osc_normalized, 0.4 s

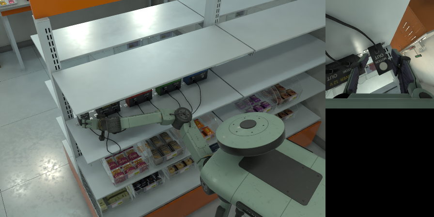R 923 168 76, 84 -1 -54, 28 87 41, 59. Base. Camera -132 809 1251, 48 -57 -67, -76 -65 1

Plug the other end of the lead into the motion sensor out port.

[-0.551, 0.179, 0.254, 0.000, 0.000, 0.000, 0.01, 0.000, 0.000, 0.000]
